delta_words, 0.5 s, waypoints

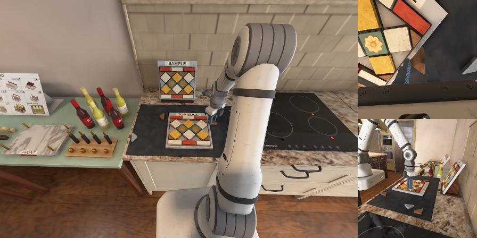R 194 623 541, 0 100 0, 76 0 65, 28. Base. Camera 1603, 0 75 66, 100 0 0

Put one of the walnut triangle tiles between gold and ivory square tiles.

R left 124 away 23 ccw 34 close 28
